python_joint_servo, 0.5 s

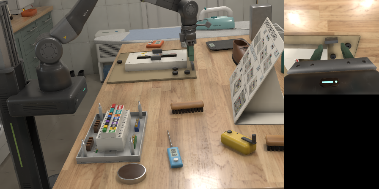R joints -20 55 60 0 65 15, 676 158 931, 0 0 -100, 10 -100 0, 57. Torso joints 481. Base. Camera 652 -1546 1460, -12 92 -38, 99 9 -10
arm.servo_j([-0.354, 0.957, 1.039, -0.003, 1.140, 0.255])
arm.gripper.move(0.057)
torso.move(0.481)
base.move(0.000, 0.000, 0.000)

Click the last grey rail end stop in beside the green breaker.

arm.servo_j([-0.354, 1.010, 1.062, -0.003, 1.063, 0.256])
